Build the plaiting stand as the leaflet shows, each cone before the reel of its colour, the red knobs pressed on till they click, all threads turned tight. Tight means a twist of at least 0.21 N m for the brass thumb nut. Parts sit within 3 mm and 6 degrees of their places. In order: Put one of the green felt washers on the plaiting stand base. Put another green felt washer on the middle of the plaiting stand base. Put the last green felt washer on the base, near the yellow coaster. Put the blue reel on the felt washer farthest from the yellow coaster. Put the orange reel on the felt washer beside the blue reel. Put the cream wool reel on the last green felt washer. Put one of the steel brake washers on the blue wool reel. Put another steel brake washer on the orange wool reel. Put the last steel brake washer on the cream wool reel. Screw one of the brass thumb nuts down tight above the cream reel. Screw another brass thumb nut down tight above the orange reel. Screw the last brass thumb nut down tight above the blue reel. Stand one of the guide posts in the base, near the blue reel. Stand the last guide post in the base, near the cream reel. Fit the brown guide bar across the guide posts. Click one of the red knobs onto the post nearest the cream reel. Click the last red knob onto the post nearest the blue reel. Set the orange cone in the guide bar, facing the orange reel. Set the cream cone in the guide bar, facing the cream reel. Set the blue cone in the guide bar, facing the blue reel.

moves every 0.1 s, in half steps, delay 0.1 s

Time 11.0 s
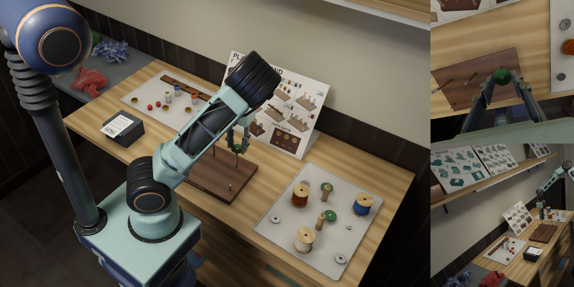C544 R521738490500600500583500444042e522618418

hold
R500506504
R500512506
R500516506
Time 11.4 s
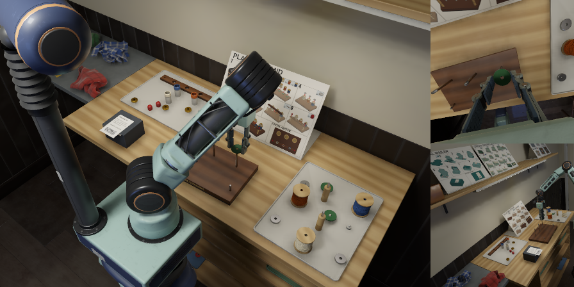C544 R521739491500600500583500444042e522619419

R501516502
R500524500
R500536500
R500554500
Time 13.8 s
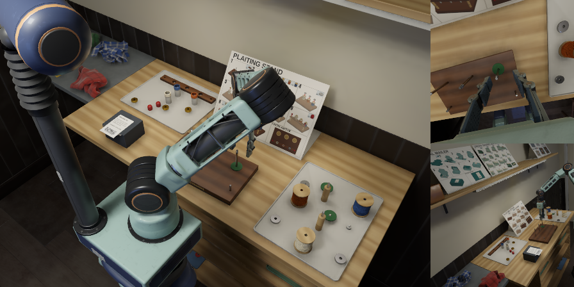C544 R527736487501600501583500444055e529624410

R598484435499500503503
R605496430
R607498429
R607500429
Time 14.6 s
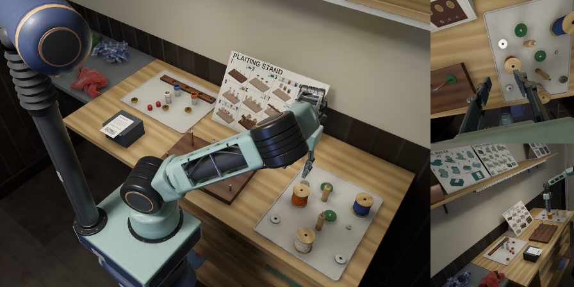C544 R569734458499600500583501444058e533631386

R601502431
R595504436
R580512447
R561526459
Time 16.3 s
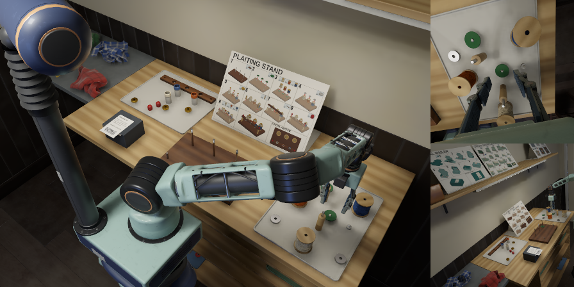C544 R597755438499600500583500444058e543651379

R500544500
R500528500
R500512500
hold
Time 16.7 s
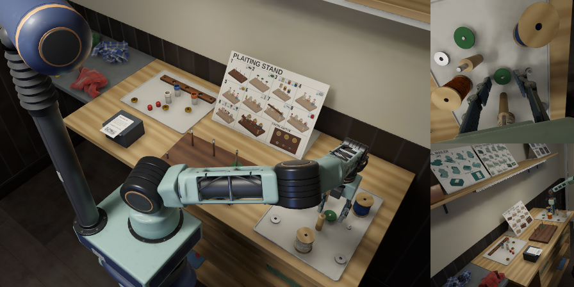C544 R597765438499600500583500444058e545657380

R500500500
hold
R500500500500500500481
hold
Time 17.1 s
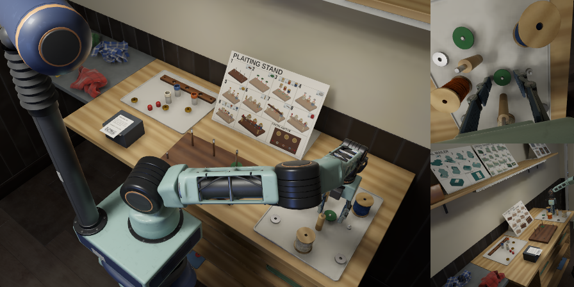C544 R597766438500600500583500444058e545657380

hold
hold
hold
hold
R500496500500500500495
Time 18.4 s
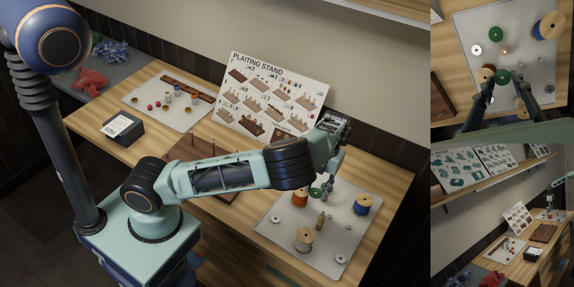C544 R577745452501600500583499444042e538639383

R392478574e481456543
R394480573
R392480574
R393478571
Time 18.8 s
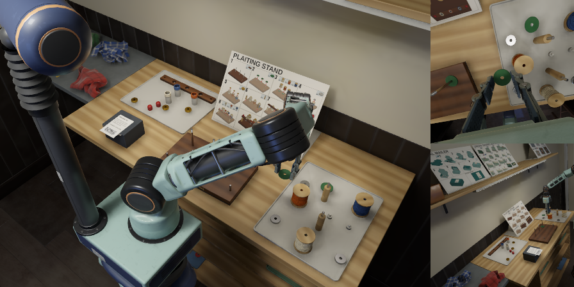C544 R557741466501600500583499444042e534631390

R391478572
R392478574
R392478574
R392478574
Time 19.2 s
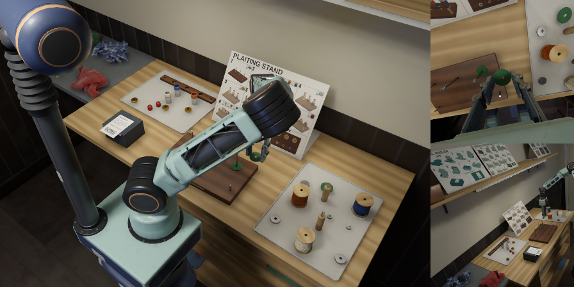C544 R533736482500600500583499444042e530625403

R393480571
R397482570
R408488565
R424498552
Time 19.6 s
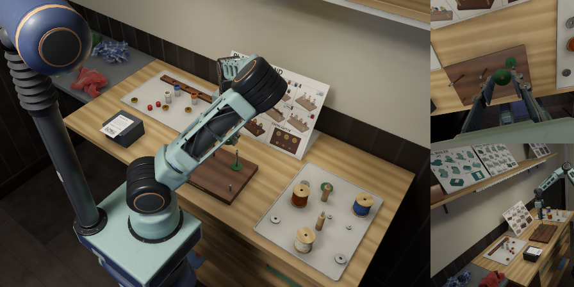C544 R510732497500600500583500444042e525622419

R446516536
R470528521
R487528510
R496518502
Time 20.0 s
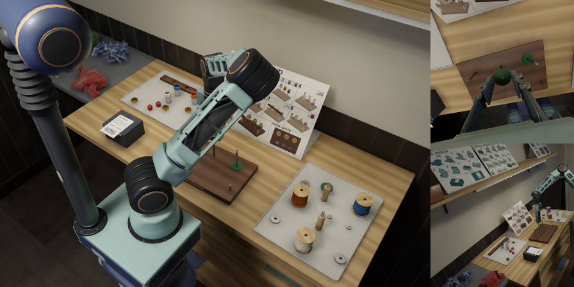C544 R500736504500600500583500444042e523624430

R500510500
hold
hold
hold
R501504502
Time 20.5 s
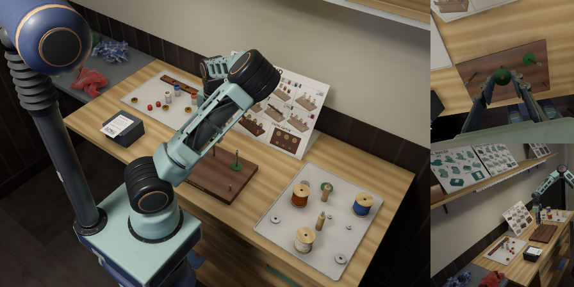C544 R500738504500600500583500444042e523625431

R500510506
R500514506
R501518502
R500526500
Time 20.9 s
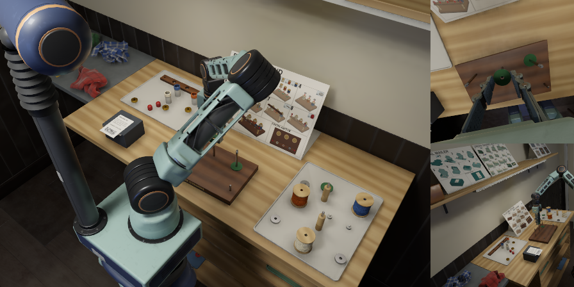C544 R500740505500600500583500444042e524627433

R498536501
R500554500
R500570500e522544526
R500566500e528554521
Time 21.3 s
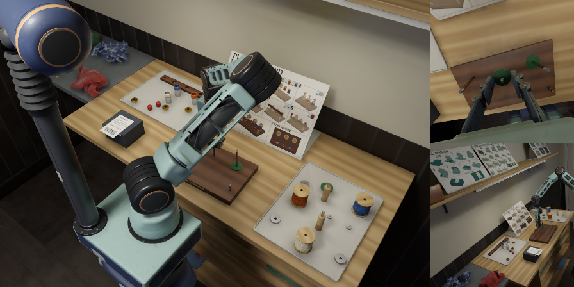C544 R500748505500600500583500444042e525630436

R500554500e522544517
R500538500e515532511
R500522500e511522506
R500510500e507514501
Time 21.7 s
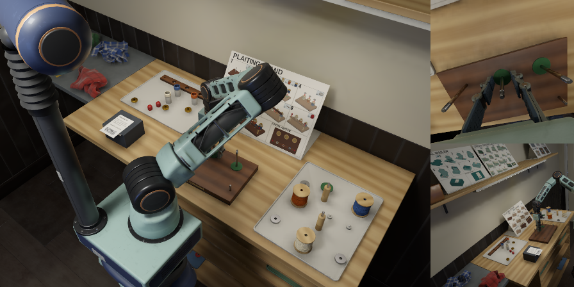C544 R500760505500600500583500444042e530640440

hold
hold
hold
hold
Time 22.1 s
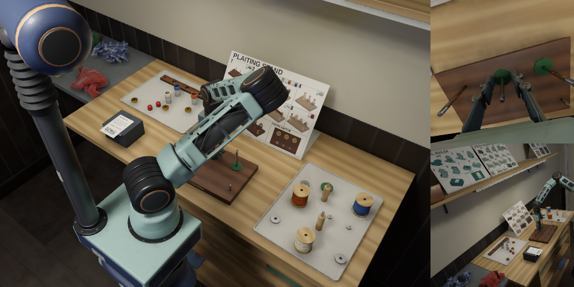C544 R500762505500600500583500444042e531642440

R500500500500498500512
hold
R500500500500500500500
hold
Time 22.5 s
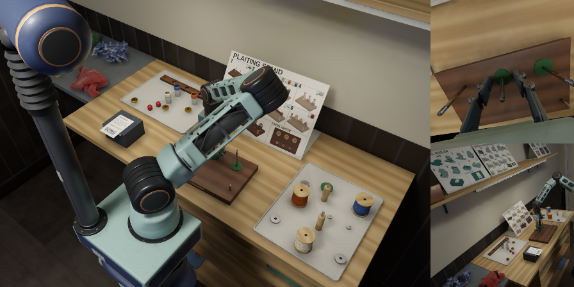C544 R500762505500600500583500445055e531642440

R500498500
R500482500
R500460500
R499430498
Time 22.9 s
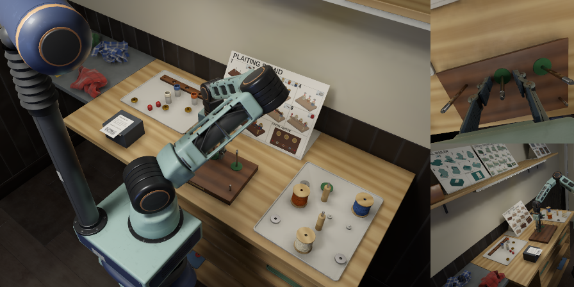C544 R500757505500600500583500445055e531639438

R506410498
R523406493
R546416485
R577446472
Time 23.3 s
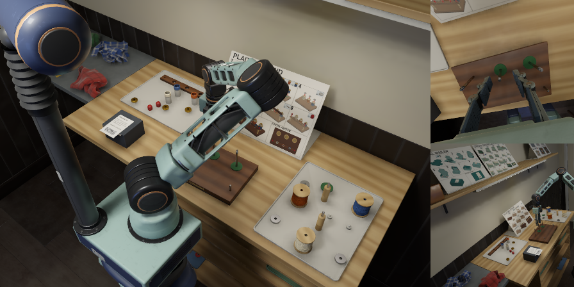C544 R505738504500600501583500445055e529630428

R604478463498500501503
R616494460
R619500458
R617504459499498498500
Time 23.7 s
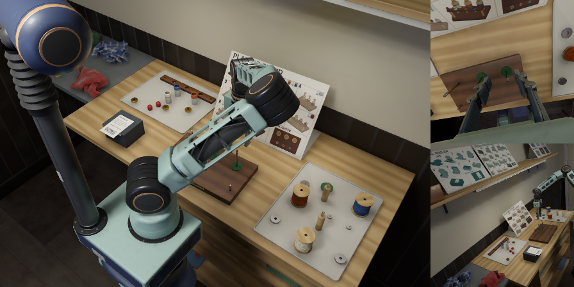C544 R525735496499600500583501445058e533630417

R619504458
R617504457
R617502457
R617502459
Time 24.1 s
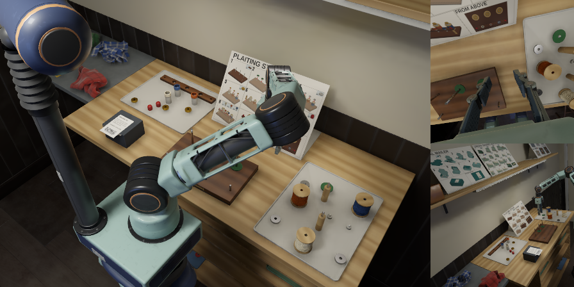C544 R551736487499600500584500446058e538635407

R617502459
R617504459501498497500
R617504459
R609504460
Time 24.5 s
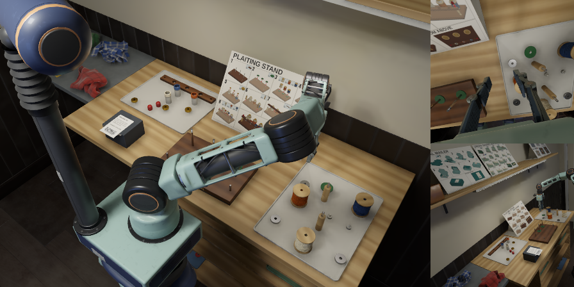C544 R577736478499600500584501446058e542642401

R600504464499500498500
R583510471
R565516479
R537522489
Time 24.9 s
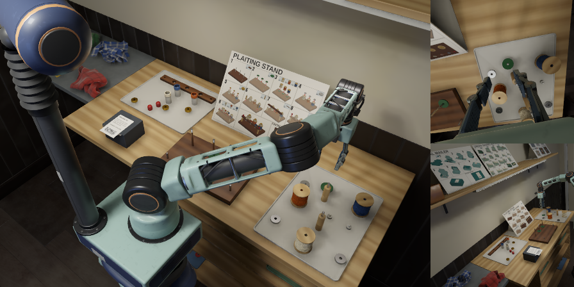C544 R597738470499600500584501446058e545651401

R514522496
R503516501
hold
R500500500
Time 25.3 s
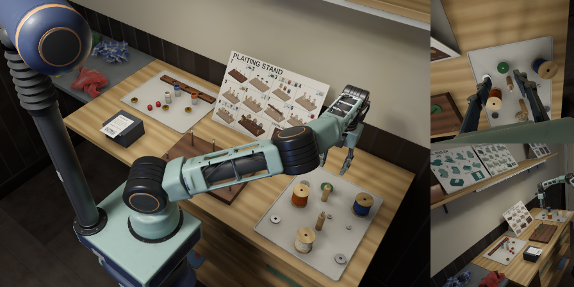C544 R600742469500600500584500446058e547654402

hold
hold
hold
R500520496
R500542494
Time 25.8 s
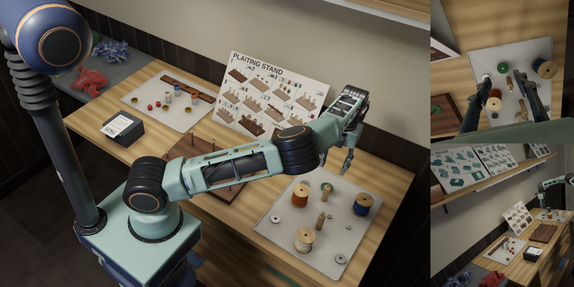C544 R600743469500600500584500446058e547655402

R500568496
R500578500
R498576501
R500564500
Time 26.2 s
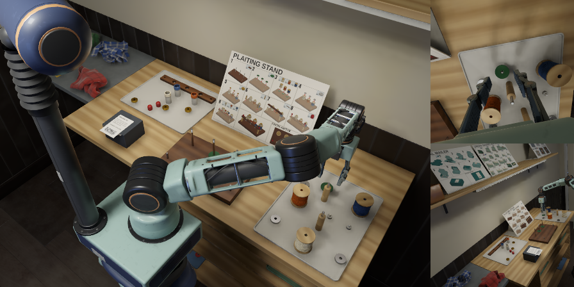C544 R600757468500600500584500446058e549660402

R500546500
R500528500
R499514498
hold
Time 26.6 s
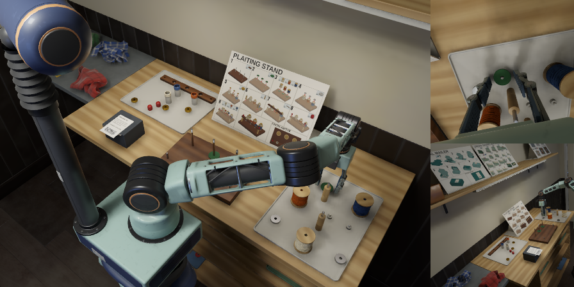C544 R600766468500600500584500446058e550666403

hold
hold
R501500502500500500481
hold
hold
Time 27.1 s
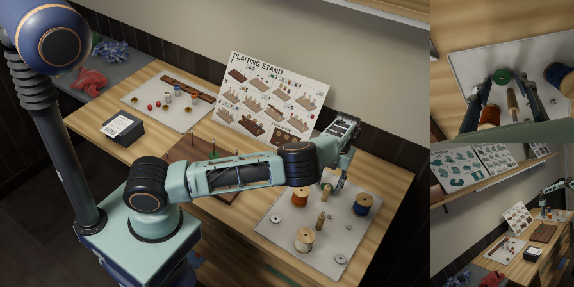C544 R601766468500600500584500446057e550666403

hold
hold
hold
R500488500500500500495
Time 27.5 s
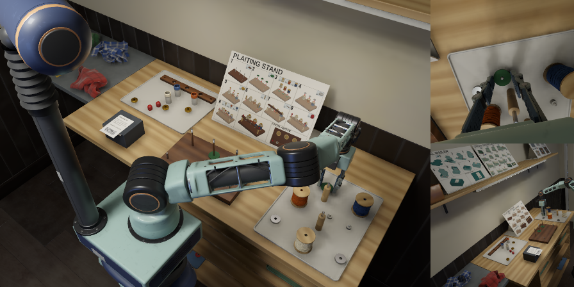C544 R601766468500600500584500446042e550666403

R500468500
R488444503
R472426510
R445424523
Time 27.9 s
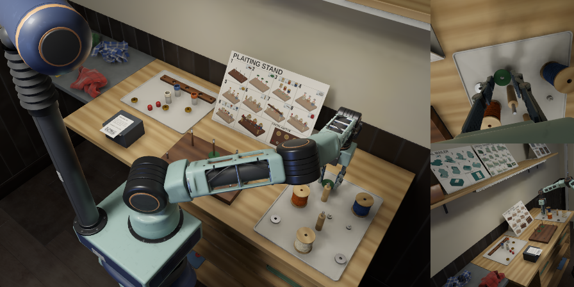C544 R600759469500600500584500446042e549662402

R412444537
R389466545
R381478548
R381484548
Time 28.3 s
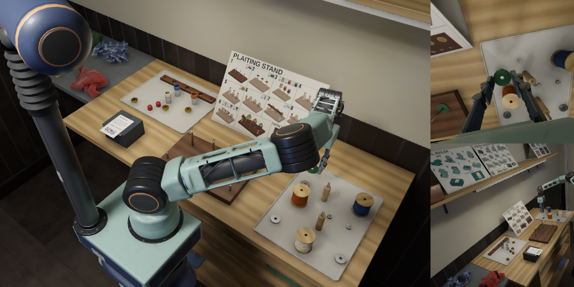C544 R579746477501600500584499446042e544647402

R380484551
R380484551
R378484549499502503500
R379484549
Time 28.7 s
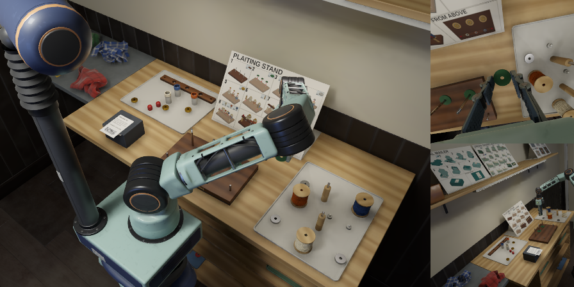C544 R553743488501600500584499446042e540639409

R381484548
R381484548
R384484549
R382484550501502502500
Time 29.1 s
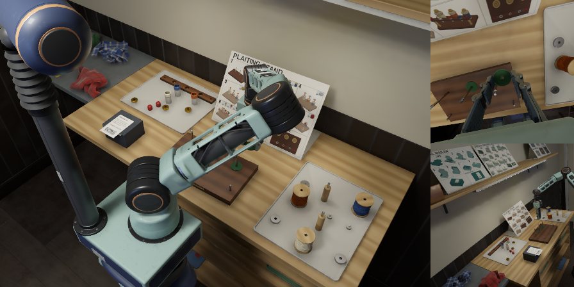C544 R527739498501600499584499446042e534633421

R380484551
R382484550e470494567
R385484546e467496566
R392486543e464498563
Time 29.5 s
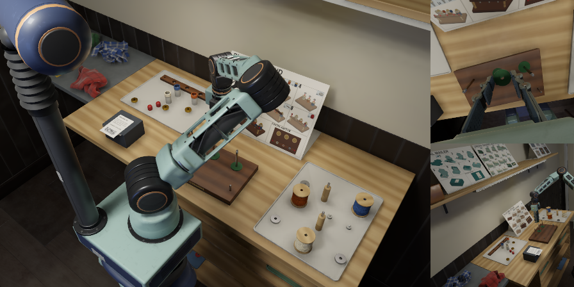C544 R501736509501600500583499445042e527631435

R406490540e466500558
R424500532
R448510522
R469516513
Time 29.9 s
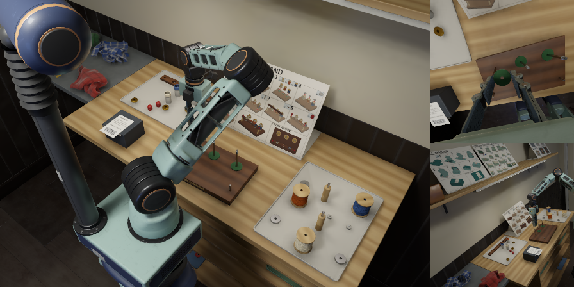C544 R482735517500600499583499445042e520632447

R487516505
R498514501
hold
hold
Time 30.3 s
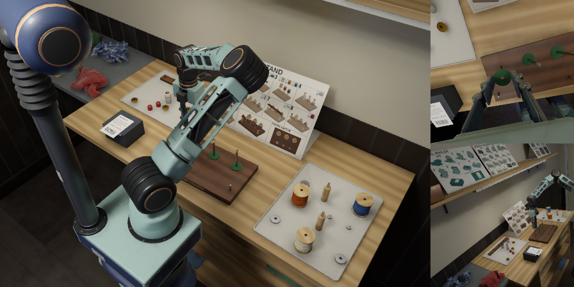C544 R479738518500600500583500445042e520633449

hold
hold
R499506503
R500512506
R500514506
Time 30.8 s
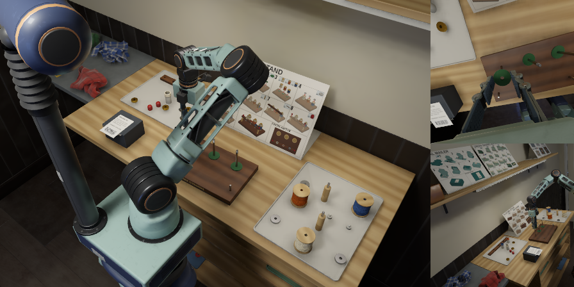C544 R479738518500600500583500445042e520633449

R501516502
R500524500
R500536500
R500556500
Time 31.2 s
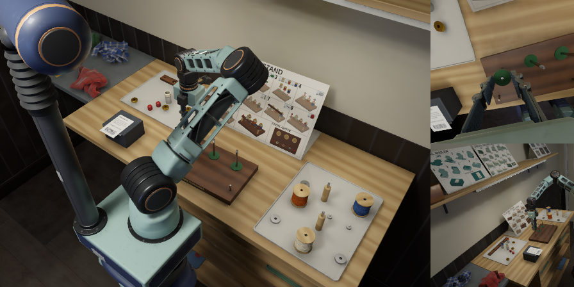C544 R479743519500600500583500445042e520637451

R500570500
R500568500
R500556500e511540517
R500538500e513534510
